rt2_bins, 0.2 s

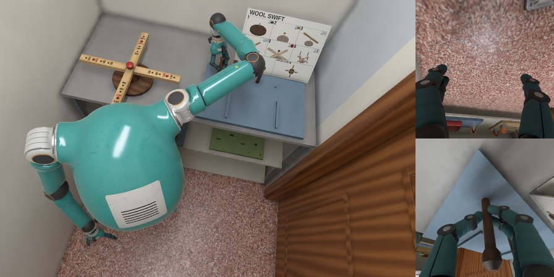R 376 -532 872, -29 -8 -95, 27 -96 0, 6, tips 0 -10 144, 12 13 146, -12 13 146. L -166 299 233, -27 -2 -96, -18 -98 7, 126, tips 0 75 145, 12 -74 147, -12 -74 147. Base. Camera -404 -72 1873, 37 -24 -90, -33 -94 11

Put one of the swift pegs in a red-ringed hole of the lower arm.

0 128 128 134 128 128 128 255 128 126 130 128 129 128 128 129 129 128 128 128 128 128 128 0 128 128 128 128 128 128 128 128 128 128 128 128
